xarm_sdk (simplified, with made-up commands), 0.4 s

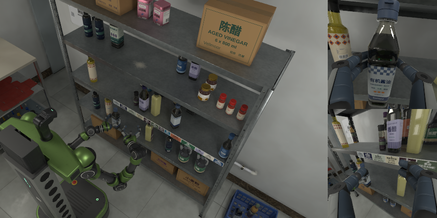R 504 -244 977, 86 51 -9, 51 -86 0, 72, tips 0 -46 145, 12 44 146, -12 44 146. L 644 44 749, 100 3 0, 3 -100 0, 51, tips 0 35 145, 12 -33 146, -12 -33 146. Base. Camera -380 -951 2442, 59 31 -74, 54 -84 8
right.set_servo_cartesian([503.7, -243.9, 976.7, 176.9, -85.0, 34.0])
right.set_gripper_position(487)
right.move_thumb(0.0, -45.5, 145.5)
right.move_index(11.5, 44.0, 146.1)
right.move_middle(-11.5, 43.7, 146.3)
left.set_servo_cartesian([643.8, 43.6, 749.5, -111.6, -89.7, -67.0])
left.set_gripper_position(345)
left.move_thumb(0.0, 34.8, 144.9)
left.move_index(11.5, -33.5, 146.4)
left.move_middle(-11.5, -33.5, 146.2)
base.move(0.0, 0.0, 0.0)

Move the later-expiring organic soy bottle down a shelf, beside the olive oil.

right.set_servo_cartesian([503.5, -243.9, 976.7, 176.4, -85.0, 34.5])
right.set_gripper_position(493)
right.move_thumb(0.0, -46.3, 145.4)
right.move_index(11.5, 44.3, 146.1)
right.move_middle(-11.5, 44.1, 146.4)
left.set_servo_cartesian([709.2, 46.2, 746.0, -90.2, -89.7, -88.4])
left.set_gripper_position(246)
left.move_thumb(0.0, 7.1, 137.6)
left.move_index(11.5, -10.0, 140.3)
left.move_middle(-11.5, -9.1, 139.5)
base.move(0.1, -0.1, 0.0)
